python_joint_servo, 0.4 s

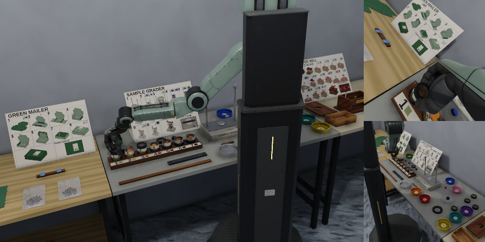R joints -91 40 47 -31 -65 59, 151 724 76, 0 1 -100, 77 64 1, 45, tips 19 22 148, 30 86 149, 7 87 149, -13 51 68. Torso joints 667. Base. Camera -1434 398 957, 91 -2 -42, -5 -100 -6
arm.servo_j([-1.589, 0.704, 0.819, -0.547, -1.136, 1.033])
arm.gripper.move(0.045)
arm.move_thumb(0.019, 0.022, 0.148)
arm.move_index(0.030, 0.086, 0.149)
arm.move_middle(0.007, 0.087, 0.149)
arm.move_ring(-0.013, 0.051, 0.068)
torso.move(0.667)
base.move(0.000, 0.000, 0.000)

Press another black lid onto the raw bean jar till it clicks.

arm.servo_j([-1.590, 0.685, 0.898, -0.533, -1.191, 0.996])
arm.gripper.move(0.030)
arm.move_thumb(0.023, 0.058, 0.138)
arm.move_index(0.028, 0.070, 0.145)
arm.move_middle(0.007, 0.072, 0.144)
arm.move_ring(-0.013, 0.050, 0.068)
